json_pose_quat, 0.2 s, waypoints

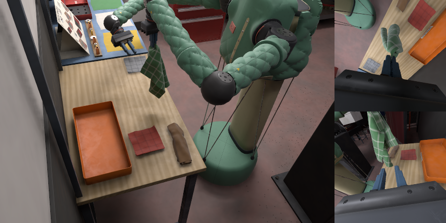R 702 -102 1110, -31 87 -37, 94 34 0, 25. L 626 42 1241, 0 0 -100, 93 36 0, 3. Base. Camera 966 1176 2011, -25 -65 -72, -95 31 5
{"right": {"position": [0.702, -0.102, 1.110], "rotation": [0.457, -0.477, -0.678, -0.323], "gripper": 0.025}, "left": {"position": [0.626, 0.042, 1.241], "rotation": [0.001, -0.565, -0.825, -0.001], "gripper": 0.003}, "base": [0.000, 0.000, 0.000]}

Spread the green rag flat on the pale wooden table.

{"right": {"position": [0.706, -0.082, 1.117], "rotation": [0.462, -0.468, -0.684, -0.317]}, "left": {"position": [0.624, 0.042, 1.242], "rotation": [0.002, -0.622, -0.783, -0.002], "gripper": 0.000}}
